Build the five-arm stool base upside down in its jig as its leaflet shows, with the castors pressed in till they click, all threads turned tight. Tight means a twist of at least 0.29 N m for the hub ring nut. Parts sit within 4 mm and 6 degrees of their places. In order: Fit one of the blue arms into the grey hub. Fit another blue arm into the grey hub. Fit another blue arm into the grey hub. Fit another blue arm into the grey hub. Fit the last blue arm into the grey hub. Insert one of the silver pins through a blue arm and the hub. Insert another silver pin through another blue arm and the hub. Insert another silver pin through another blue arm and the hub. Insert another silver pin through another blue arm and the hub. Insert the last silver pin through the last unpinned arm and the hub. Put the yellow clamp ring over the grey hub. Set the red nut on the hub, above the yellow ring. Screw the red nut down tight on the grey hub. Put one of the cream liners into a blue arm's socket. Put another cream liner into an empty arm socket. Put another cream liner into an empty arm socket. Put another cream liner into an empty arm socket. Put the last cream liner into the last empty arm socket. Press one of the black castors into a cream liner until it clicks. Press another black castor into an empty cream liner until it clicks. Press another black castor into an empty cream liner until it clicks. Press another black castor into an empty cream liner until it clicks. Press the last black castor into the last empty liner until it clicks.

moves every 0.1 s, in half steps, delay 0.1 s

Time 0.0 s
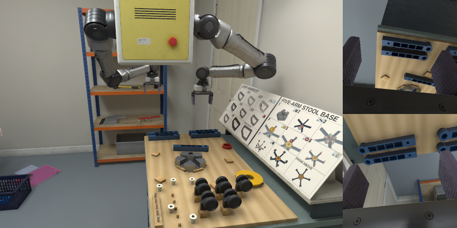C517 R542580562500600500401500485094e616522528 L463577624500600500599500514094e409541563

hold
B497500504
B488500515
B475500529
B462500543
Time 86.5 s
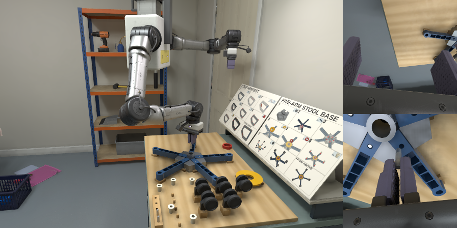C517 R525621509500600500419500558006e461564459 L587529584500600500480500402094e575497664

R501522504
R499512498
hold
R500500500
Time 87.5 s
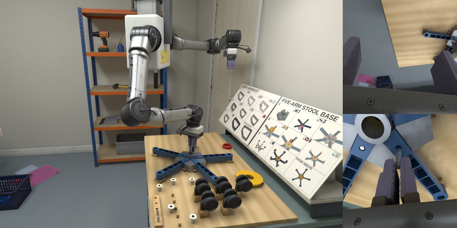C517 R525625509501600501419500558006e460565461 L587529584500600500480500402094e575497664

R500518500
R500522500
R500528500
R500526500
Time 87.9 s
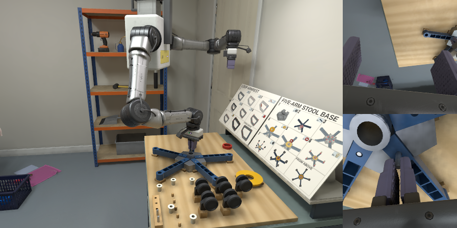C517 R525630509501600502419500558006e460566462 L587529584500600500480500402094e575497664

R500520500
R500514500
R500510500
hold
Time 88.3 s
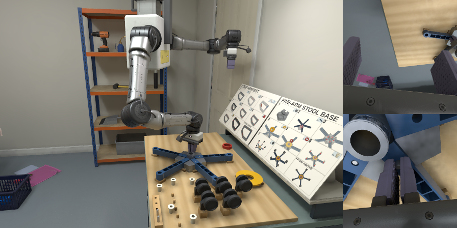C517 R525633509501600501419500558006e460567463 L587529584500600500480500402094e575497664

hold
hold
R500500500500500500514
hold
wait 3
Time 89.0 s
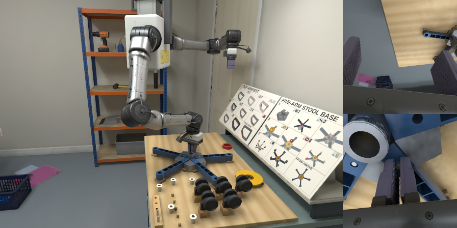C517 R525634509501600501419500558013e460567463 L587529584500600500480500402094e575497664

hold
hold
hold
R500492500
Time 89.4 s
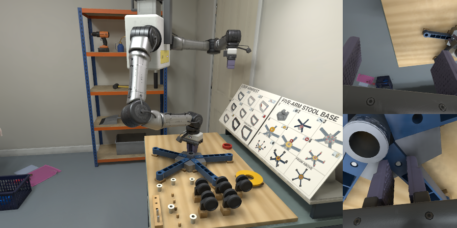C517 R525634509501600501419500558020e460567463 L587529584500600500480500402094e575497664

R500476500
R494460485
R485444457
R473444429
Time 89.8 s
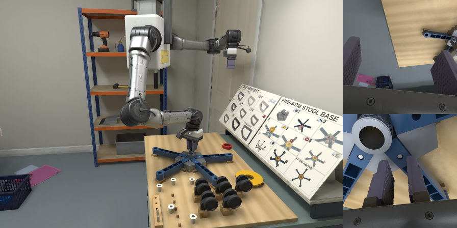C517 R524625505501600501419500558020e458563458 L587529585500600500480500402094e575497664

R467460409e459436436
R464478401
R462490398
R463496395
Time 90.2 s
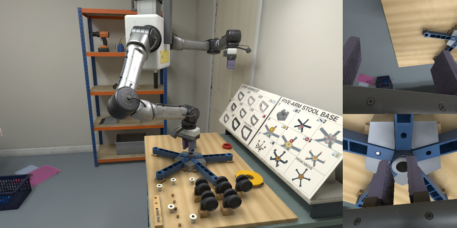C517 R516619485501600502418500558020e449547444 L587529584500600500480500402094e575497664

R463502395498500501500
R461506396
R462508398
R464508397
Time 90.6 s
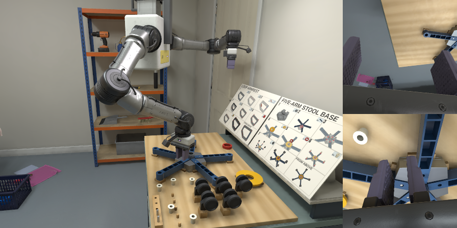C517 R508620462500600501419500558020e444530434 L587529584500600500480500402094e575497664

R461510396
R461512396
R462514398
R462514398
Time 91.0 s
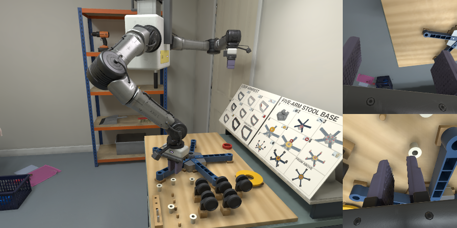C517 R500623439501600501419500558020e444517429 L587529584500600500480500402094e575497664

R462514398498500501500
R462514398
R462514398
R465514405
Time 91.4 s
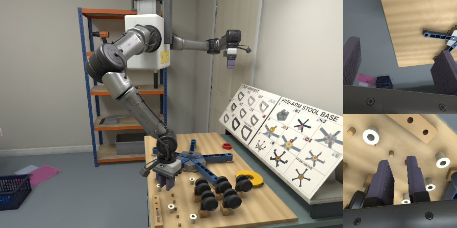C517 R491626417500600501419500558020e444514428 L587529584500600500480500402094e575497664

R473516424
R482518452
R491522480
R498518497
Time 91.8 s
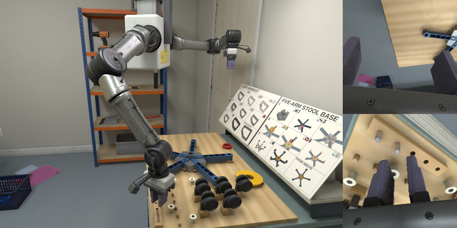C517 R487630405500600501419500558020e444519429 L587529584500600500480500402094e575497664

hold
hold
hold
hold
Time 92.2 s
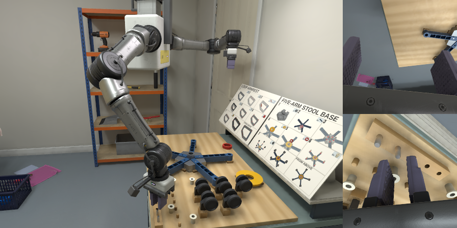C517 R487631405500600500419500558020e444520430 L587529584500600500480500402094e575497664

R502510499
R502520499
R501526502
R501524502
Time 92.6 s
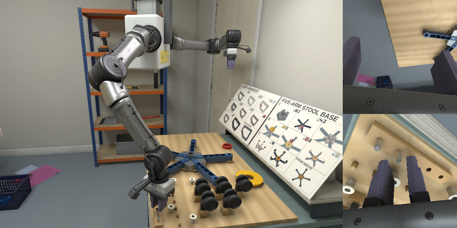C517 R487634405500600500419500558020e444524431 L587529584500600500480500402094e575497664

R500514500
hold
hold
hold
